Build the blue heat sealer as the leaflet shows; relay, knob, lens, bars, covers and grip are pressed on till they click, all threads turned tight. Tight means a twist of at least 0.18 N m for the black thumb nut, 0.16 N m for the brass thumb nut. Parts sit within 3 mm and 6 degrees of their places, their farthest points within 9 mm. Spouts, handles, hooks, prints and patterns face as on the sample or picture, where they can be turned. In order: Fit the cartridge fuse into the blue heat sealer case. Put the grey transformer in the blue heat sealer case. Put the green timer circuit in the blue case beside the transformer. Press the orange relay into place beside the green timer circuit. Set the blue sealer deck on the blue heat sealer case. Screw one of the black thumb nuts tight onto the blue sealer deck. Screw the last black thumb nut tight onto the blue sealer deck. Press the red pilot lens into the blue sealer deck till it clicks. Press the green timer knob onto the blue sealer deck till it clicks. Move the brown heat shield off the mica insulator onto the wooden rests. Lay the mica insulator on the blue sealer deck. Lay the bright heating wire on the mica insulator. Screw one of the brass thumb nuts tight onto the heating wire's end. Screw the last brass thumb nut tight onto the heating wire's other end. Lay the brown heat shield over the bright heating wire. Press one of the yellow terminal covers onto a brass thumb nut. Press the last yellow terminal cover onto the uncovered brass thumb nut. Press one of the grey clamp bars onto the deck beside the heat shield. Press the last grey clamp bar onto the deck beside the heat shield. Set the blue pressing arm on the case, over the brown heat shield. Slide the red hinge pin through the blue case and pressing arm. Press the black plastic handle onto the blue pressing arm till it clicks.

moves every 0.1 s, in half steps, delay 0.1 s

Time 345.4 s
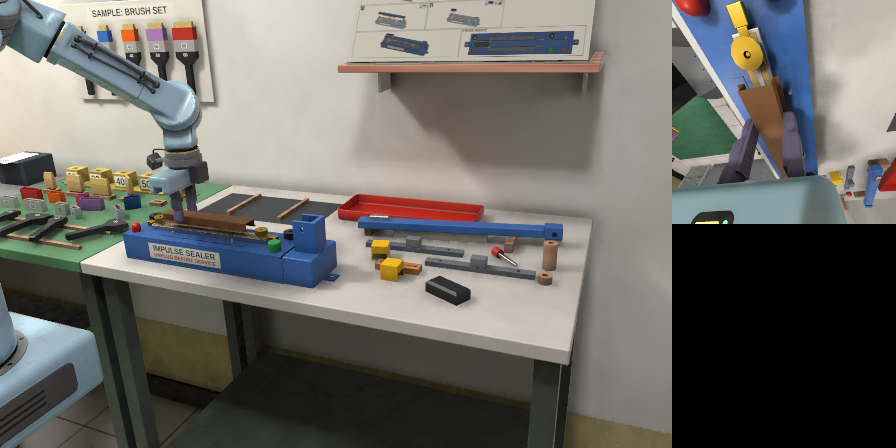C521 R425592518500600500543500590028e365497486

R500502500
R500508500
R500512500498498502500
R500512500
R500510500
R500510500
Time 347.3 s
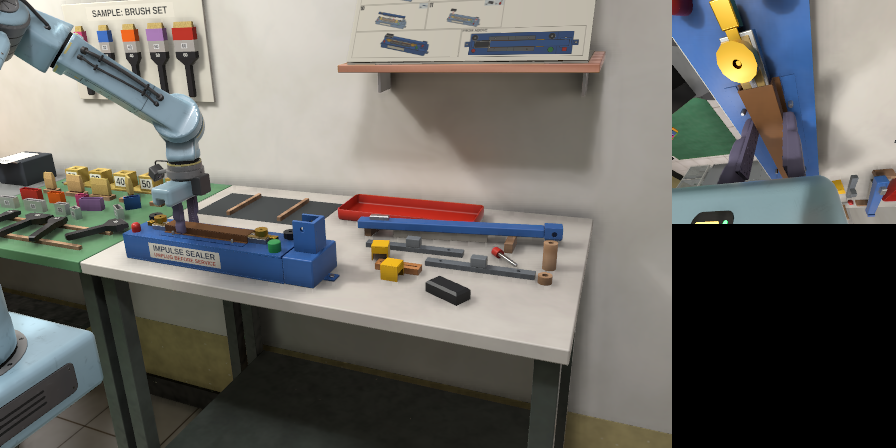C521 R425598518499600499542501591028e366500488

R500500500500500500505
hold
hold
hold
hold
R500496500500500500508
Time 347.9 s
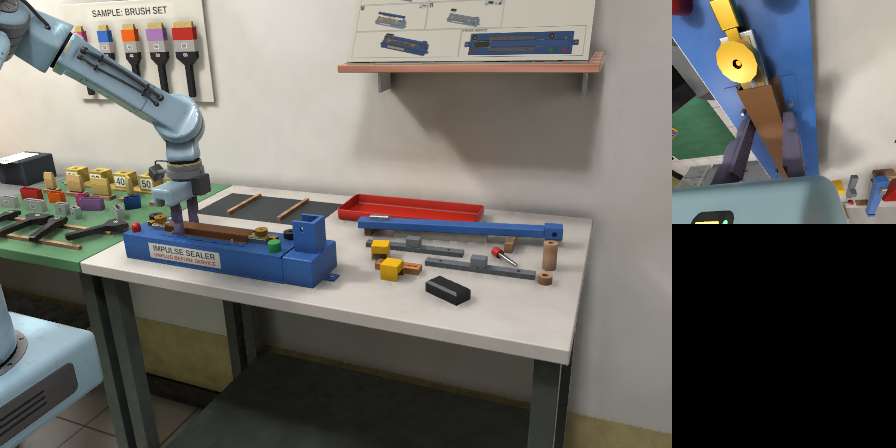C521 R425598518499600499542501591033e366500488

R502492502
R502484502
R502478502
R506470498500496500500
R518464494500492500500
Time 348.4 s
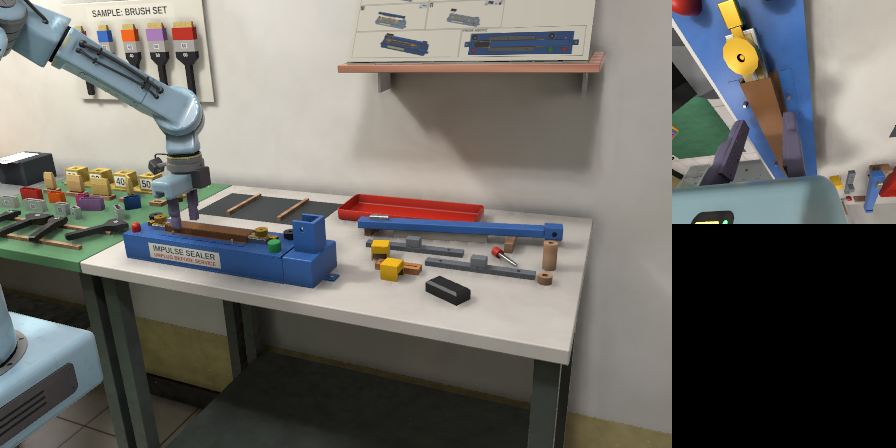C521 R426592518499600499540501592041e367497486

R544456484500486500500
R570452474500478500500
R592456465500464500500
R600468461500454500500
R604482459500448500500e590482481
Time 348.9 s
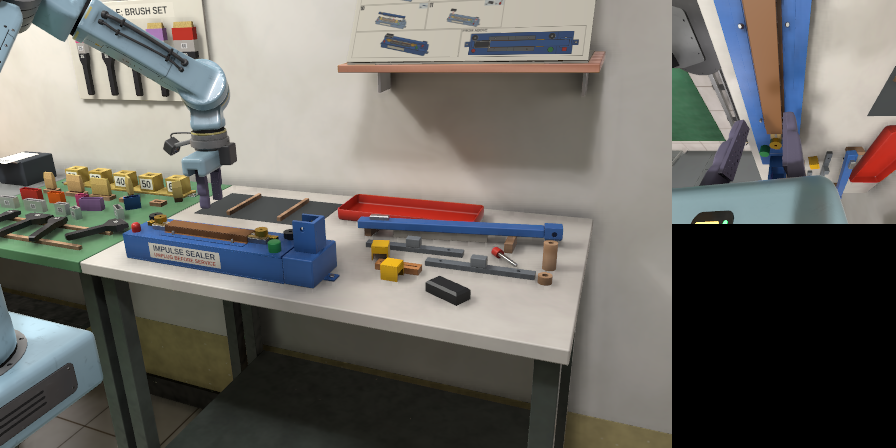C521 R448581509499600499510501600041e383488481

R600494461502444500500e590492483
R600500461502442500500e592496481
R604500459502440500500
R608500459500438500500
R610500459500438498500
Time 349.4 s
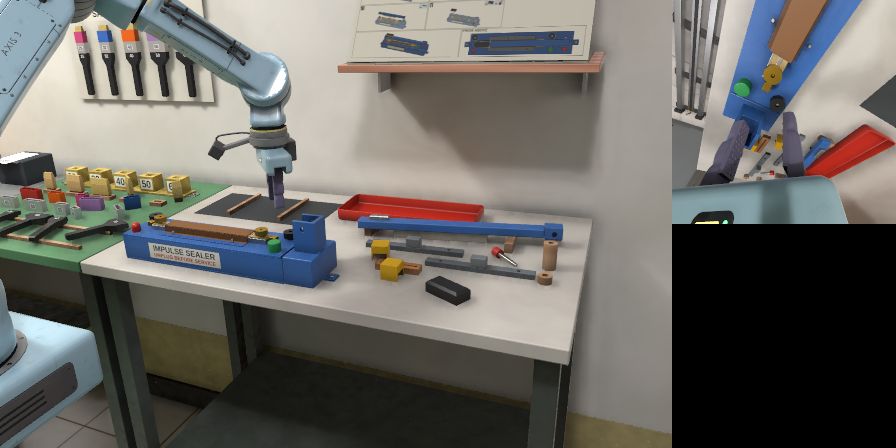C521 R477581498500600499454501589041e409487474

R610500457502438498500
R608504457502440500500
R600516461500448500500
R590534465500456498500e576542479
R576552469500466498500e568552488
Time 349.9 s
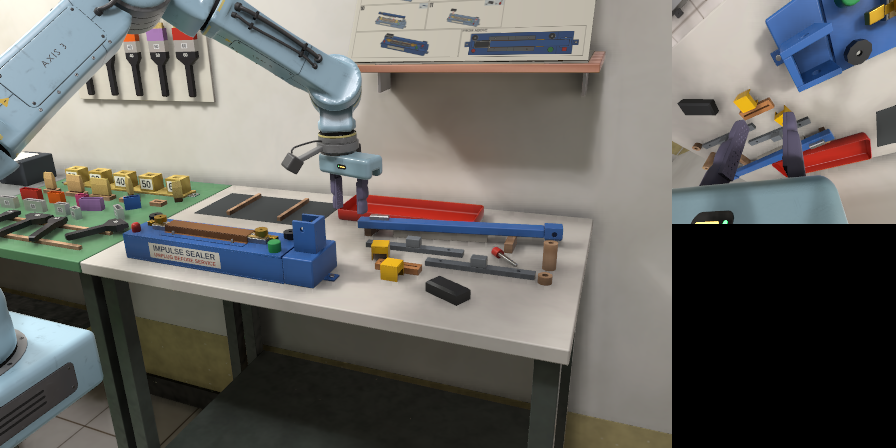C521 R502585488500600500419501559041e434494465

R564562476502476500500e562556490
R548556482502484500500e548546490
R532538488500490498500
R516518494500494498500
R504506500
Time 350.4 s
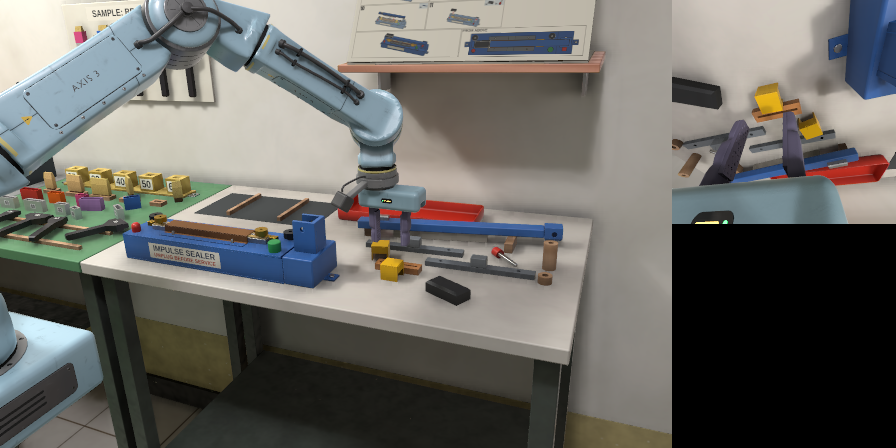C521 R514596483501600500411501546041e446505463

hold
hold
R500518502
R500534502
R502544500
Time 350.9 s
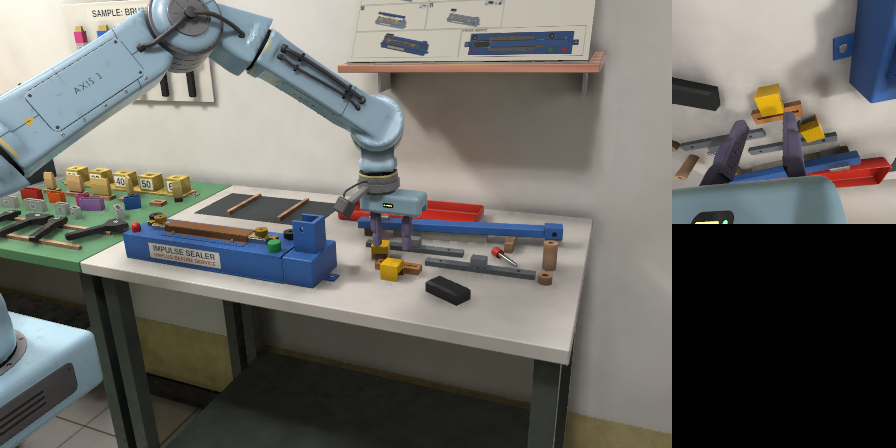C521 R514601484501600500411501546041e447507463

R502544500
R502536498
R504522500
R502508498
hold
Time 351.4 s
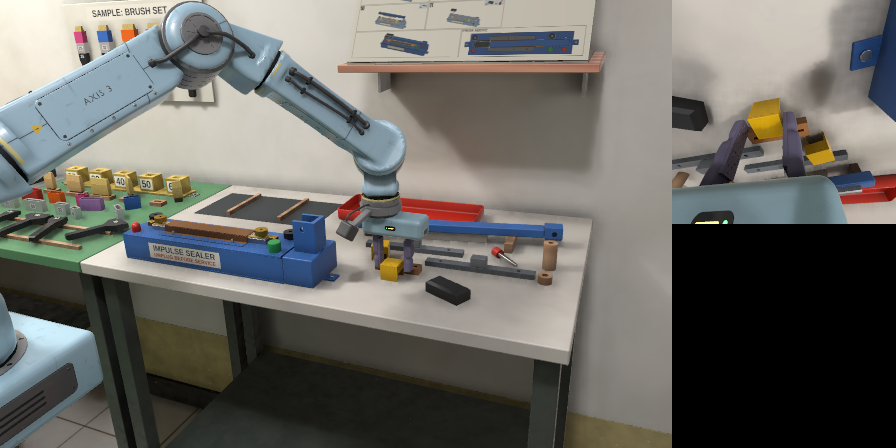C521 R514608483501600500411501546041e449512464

hold
R500500500500500500480
hold
hold
hold
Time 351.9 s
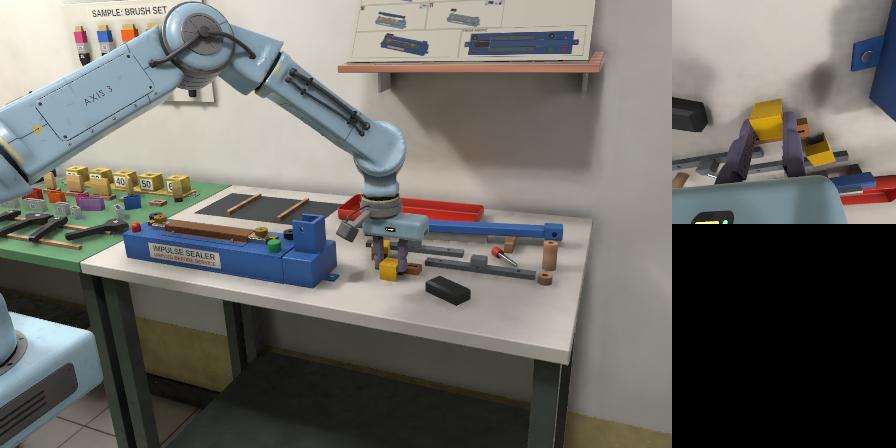C521 R514608483501600500411501546030e449512464

hold
hold
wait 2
R500490500
R500480500
R494464502
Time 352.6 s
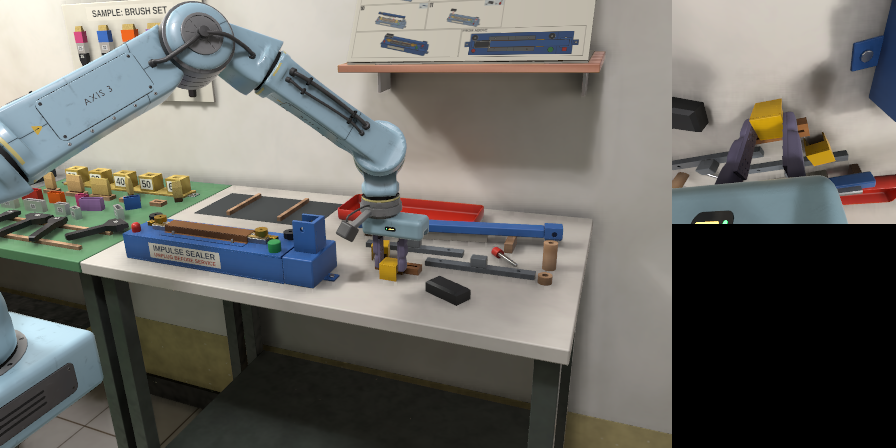C521 R514606483501600500411501546030e448511464

R486450506
R468430512
R450418516
R436408522
R428410524e426430502
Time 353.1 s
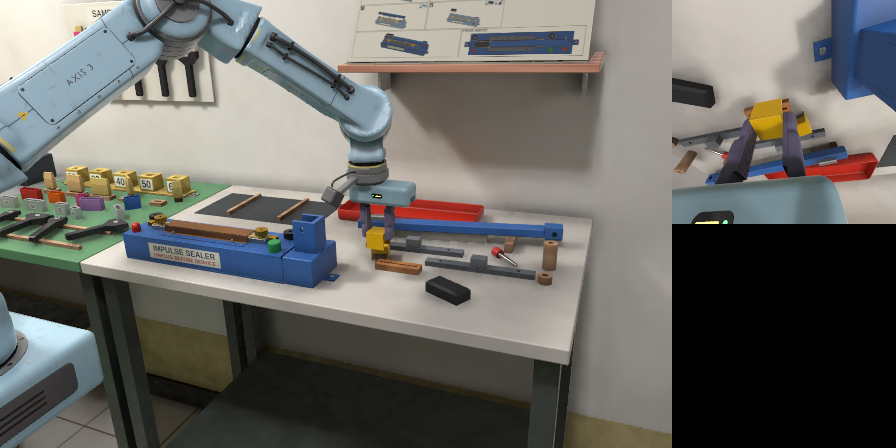C521 R504586487501600501411501546030e437495463

R424428527500498502500
R416448531
R406472533
R392488539498498500500
R386498541
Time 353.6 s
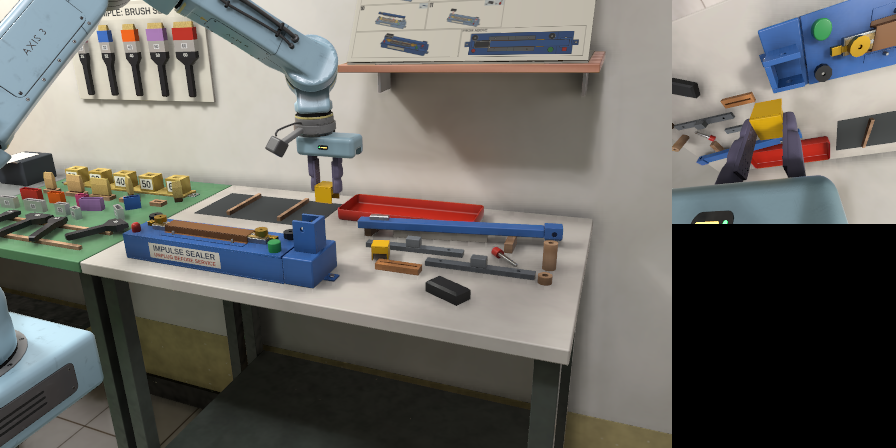C521 R479574496501600501411500545030e417481464

R386500541500498500500
R384500541e422478511
R384500541
R390502539
R392500539500498502500
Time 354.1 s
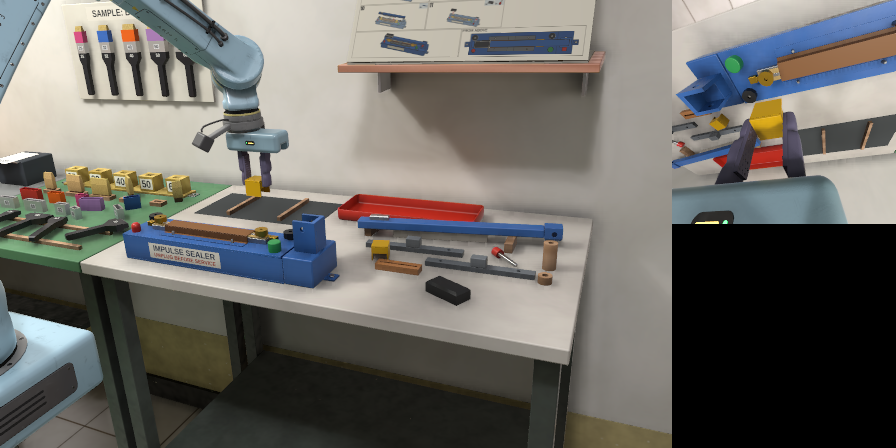C521 R451574506501600501410501544030e397475466

R392500541
R390504541500498500500
R386514541
R394526537e438514516
R406540533e444522524
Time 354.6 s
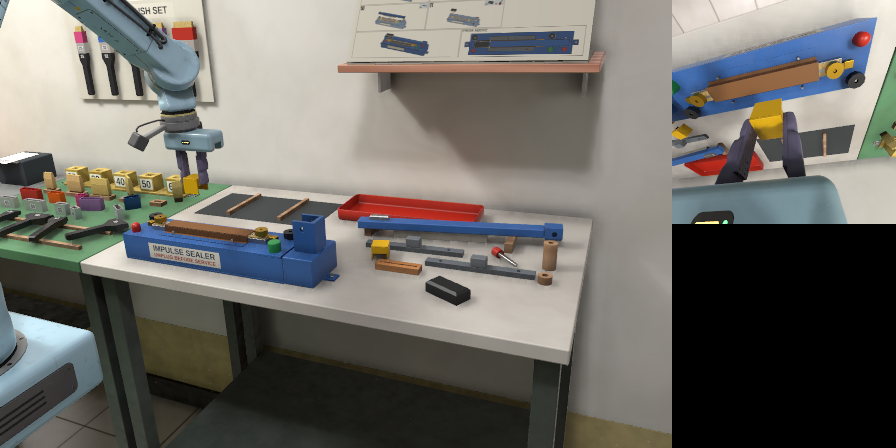C521 R418577518501600501410500543030e379475468

R420548529500498500500
R446542520
R468532512
R488516504
hold
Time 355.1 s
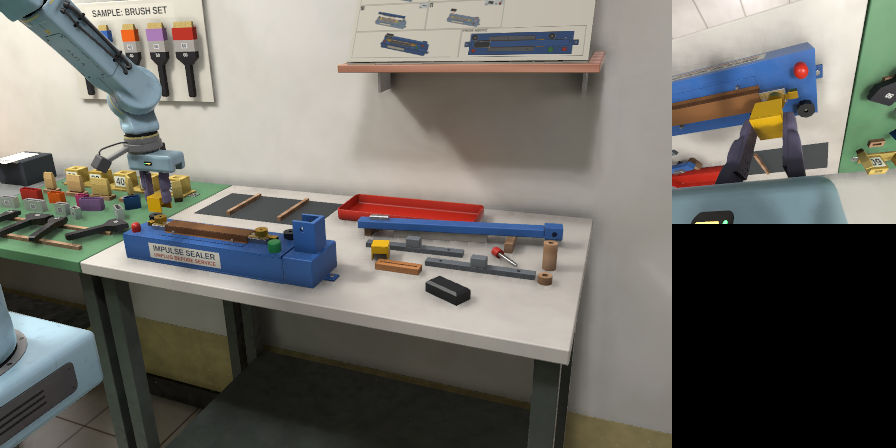C521 R405586523501600501409500542030e373480473

hold
R500498500
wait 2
R500502500
R500508500
R500512500
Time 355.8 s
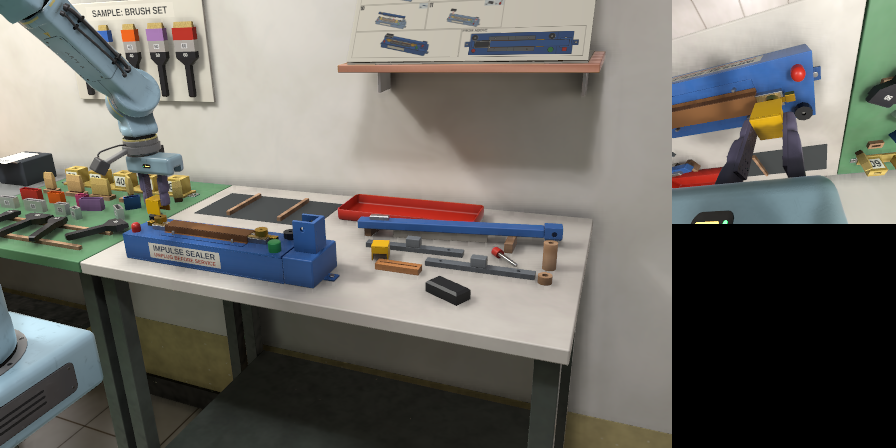C521 R405587523501600501409500542030e373480474

R500512502
R500510500
R500512500
R500512500
R500512500
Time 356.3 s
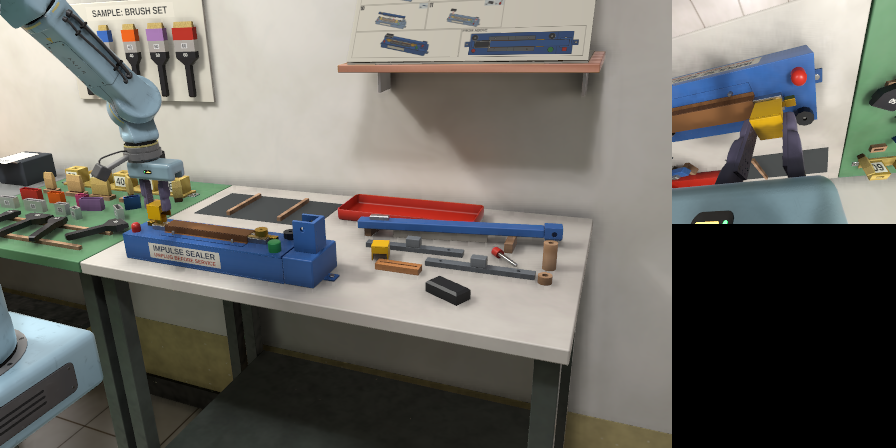C521 R405590523501600501409500542030e373482475

R502512500
R500512500
R500510500
R500510500
R500512500
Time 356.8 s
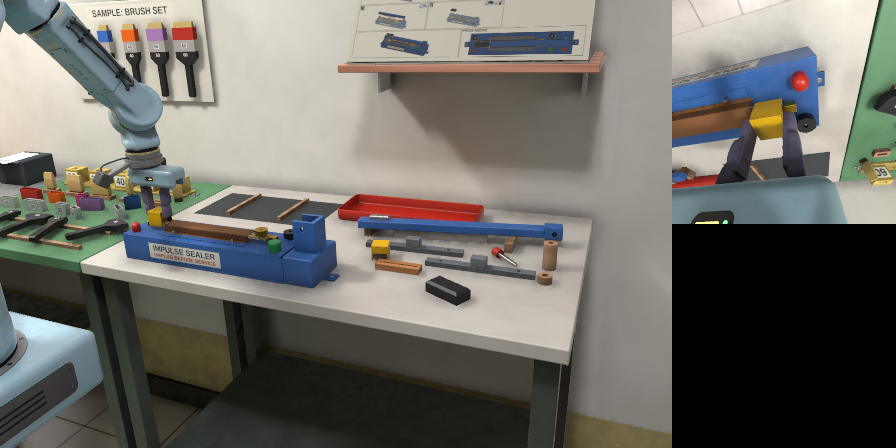C521 R405593523501600501409500542030e374484477

R500512500
R500508500
R500504500
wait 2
R500512500
R500518500
